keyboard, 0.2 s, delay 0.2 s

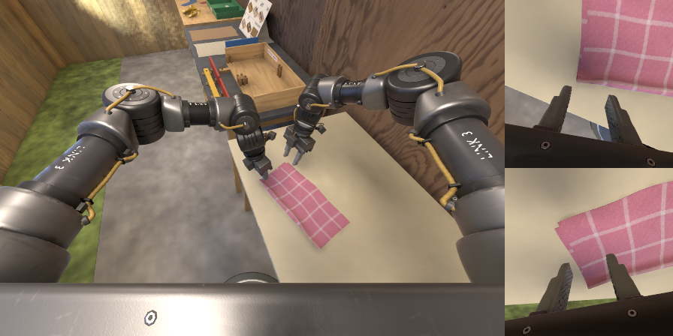R 153 585 474, -16 98 -14, 54 -3 -84, 45. L 33 585 405, 19 98 9, 54 -3 -84, 45. Base. Head 0 54. Camera 680, 0 81 59, 100 0 0

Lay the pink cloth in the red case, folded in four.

R> d1 f15 w3 L> d2 f15 w1
